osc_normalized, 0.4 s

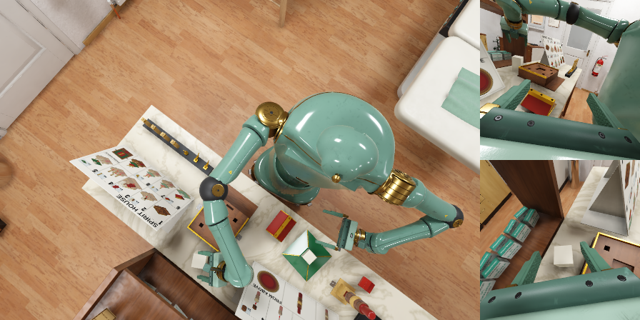R 643 -206 1039, 34 -63 -70, -88 -47 -1, 76. L 296 136 1018, 21 -98 -7, -98 -21 0, 110. Base. Camera 380 -185 2166, -14 -8 -99, -48 88 0

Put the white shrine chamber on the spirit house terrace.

[0.042, -0.013, -0.289, 0.007, 0.000, -0.191, -0.38, -0.002, 0.001, 0.003, 0.000, 0.000, 0.000, -1.00, 0.000, 0.000, 0.000]
